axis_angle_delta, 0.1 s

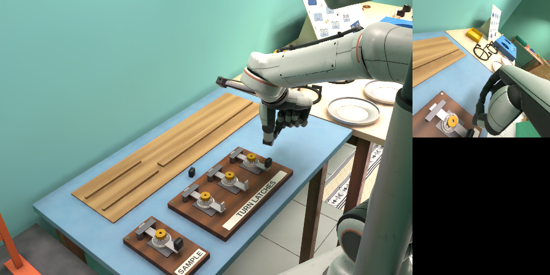R 472 -55 84, 2 -1 -100, 53 -85 2, 5, tips 24 47 154, 25 83 156, 9 64 89, -15 61 79, -31 59 72. Base. Camera -288 490 736, 75 -34 -57, -44 -90 -4

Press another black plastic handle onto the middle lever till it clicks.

position: -2.9 4.5 -0.1; rotation: 0.22 0.29 -0.93 3.7; gripper: 0.0; thumb: 0.0 0.6 -0.3; index: 0.1 -0.6 -0.3; middle: 0.0 -0.1 0.0; ring: 0.0 0.0 0.0; little: 0.1 0.0 0.1
base: 0.0 0.0 0.0
